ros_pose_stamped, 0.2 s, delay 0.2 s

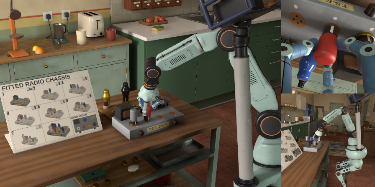R 450 274 107, 32 -10 -94, 29 96 0, 29, tips 0 -26 146, 20 12 146, -16 9 145. Base. Camera -838 1166 854, 77 -51 -39, -55 -83 0
pose: {position: {x: 0.4502, y: 0.2739, z: 0.1069}, orientation: {x: 0.146, y: 0.975, z: -0.026, w: 0.168}}
gripper: {position: 0.0293}
thumb: {thumb_x: 0.0000, thumb_y: -0.0260, thumb_z: 0.1456}
index: {index_x: 0.0201, index_y: 0.0117, index_z: 0.1456}
middle: {middle_x: -0.0165, middle_y: 0.0089, middle_z: 0.1451}
base: {forward: 0.0000, left: 0.0000, turn_left: 0.000}

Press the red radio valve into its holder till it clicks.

pose: {position: {x: 0.4511, y: 0.2734, z: 0.0930}, orientation: {x: 0.146, y: 0.975, z: -0.026, w: 0.167}}
gripper: {position: 0.0143}
thumb: {thumb_x: 0.0010, thumb_y: 0.0050, thumb_z: 0.1286}
index: {index_x: -0.0119, index_y: -0.0123, index_z: 0.1196}
middle: {middle_x: 0.0104, middle_y: -0.0121, middle_z: 0.1242}
base: {forward: -0.0001, left: 0.0000, turn_left: 0.000}
